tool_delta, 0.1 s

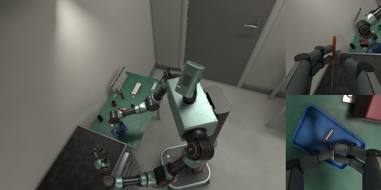R -376 1512 723, 0 100 1, 20 -1 98, 3, tips 0 -11 130, 12 9 131, -12 9 131. L -404 1106 404, -39 22 89, 69 71 13, 0, tips 0 10 145, 12 -8 146, -12 -8 146. Base. Camera 1533, -10 81 57, 99 12 0

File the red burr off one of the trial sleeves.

R508498466502503502497t500506496i500496497m500496497 L500500500500500500501t500485493i500512495m500512494 B500500500
